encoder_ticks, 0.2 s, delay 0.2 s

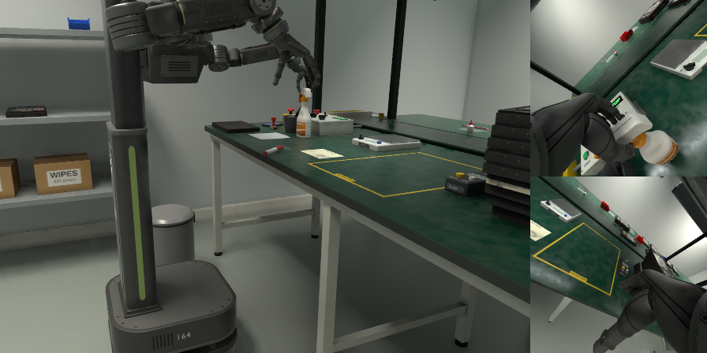R joints 97 136 -83 136 -95 65 -163, 255 -483 1038, 0 1 -100, 97 -26 0, 81, tips 13 -10 103, 18 89 104, 3 90 105, -11 90 102, -24 88 86. L joints 69 35 -58 68 52 -68 26, 691 243 964, -1 0 -100, -100 4 1, 42, tips 12 -12 105, 18 -67 105, 4 -67 105, -11 -67 102, -23 -68 92. Torso joints 716. Camera -255 -1441 1088, 39 88 -27, 91 -41 1
3149,3595,1098,3600,966,2792,191,81,13,-10,103,18,89,104,3,90,105,-11,90,102,-24,88,86,2838,2443,1386,2823,2636,1279,2339,42,12,-12,105,18,-67,105,4,-67,105,-11,-67,102,-23,-68,92,716

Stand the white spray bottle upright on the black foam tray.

3149,3596,1098,3600,966,2792,190,81,13,-10,103,18,89,104,3,90,105,-11,90,102,-24,88,86,2818,2443,1384,2820,2630,1301,2334,41,12,-14,105,18,-66,105,3,-66,105,-11,-66,102,-23,-67,92,716
